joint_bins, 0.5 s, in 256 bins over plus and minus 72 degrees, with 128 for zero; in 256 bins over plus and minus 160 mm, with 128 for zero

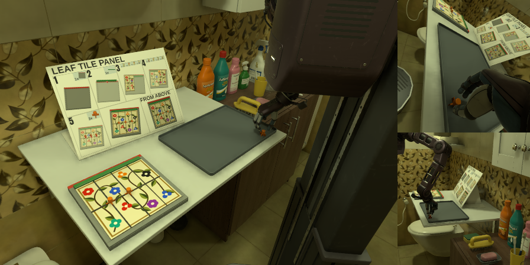R joints -31 78 -84 96 -87 -61 156, 9 -380 39, 0 0 -100, 99 15 0, 22, tips 12 22 105, 20 57 105, 6 56 105, -8 34 55, -18 33 50. Torso joints 927. Base. Camera 229 502 577, 3 -83 -55, -100 -7 5

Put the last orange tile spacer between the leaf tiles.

136 126 119 125 129 127 129 68 128 128 128 128 128 128 128 128 128 128 128 128 128 128 128 128 128 128 128
